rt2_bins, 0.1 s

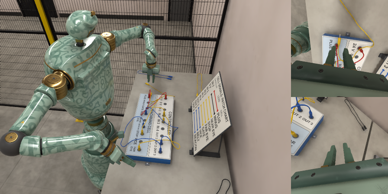R 479 -347 187, 68 18 -71, 66 -55 50, 22. L 332 273 174, -1 0 -100, 99 16 -1, 22. Base. Camera 743 -767 1024, -30 68 -67, 92 38 -2

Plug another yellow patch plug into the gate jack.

0 128 128 128 128 128 128 205 127 128 114 130 127 128 205 128 128 128
